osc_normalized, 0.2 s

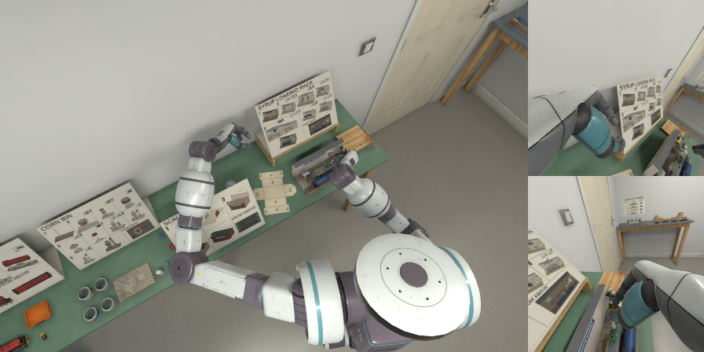R 673 -65 1036, 56 25 -79, 37 -93 -3, 0, tips 23 43 153, 24 73 155, 9 56 79. L 719 361 1194, -1 -71 -71, -100 1 0, 14, tips 21 -34 153, 23 -82 155, 9 -55 93. Base. Camera -37 319 2392, 43 -1 -90, -10 -99 -4

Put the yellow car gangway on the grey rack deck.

[-0.101, 0.154, -0.153, 0.011, -0.002, 0.021, 0.99, 0.000, -0.016, 0.006, -0.001, 0.025, 0.010, 0.000, 0.000, 0.000, 0.000, 0.000, 0.000, 0.000, 0.000, 0.000, 0.76, 0.000, 0.000, 0.000, 0.000, 0.000, 0.000, 0.000, 0.000, 0.000, 0.000, 0.000, 0.000]
